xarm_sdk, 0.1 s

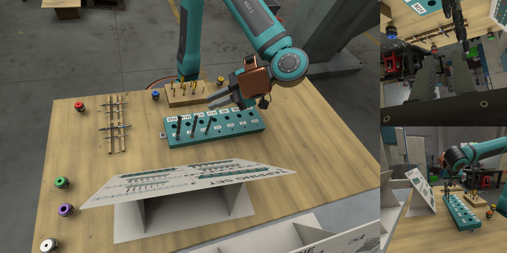R 455 -159 190, -32 -71 -63, 91 -41 0, 22. Camera 751 -438 627, -46 33 -83, 45 89 11
arm.set_servo_cartesian([455.3, -159.3, 190.2, -179.7, 51.2, 66.0])
arm.set_gripper_position(167)

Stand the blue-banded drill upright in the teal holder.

arm.set_servo_cartesian([408.9, -197.8, 179.9, -180.3, 35.2, 68.2])
